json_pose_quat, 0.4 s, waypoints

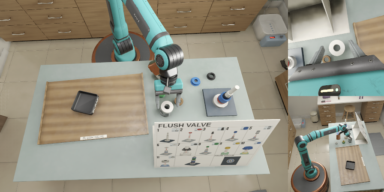R 738 -156 996, 46 -30 -84, -54 -84 0, 78. Base. Camera 868 -363 1688, -31 20 -93, 60 80 -3
{"arm": {"position": [0.738, -0.156, 0.996], "rotation": [0.082, 0.919, -0.272, 0.272], "gripper": 0.078}, "base": [0.000, 0.000, 0.000]}

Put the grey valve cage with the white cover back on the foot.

{"arm": {"position": [0.738, -0.154, 0.956]}}
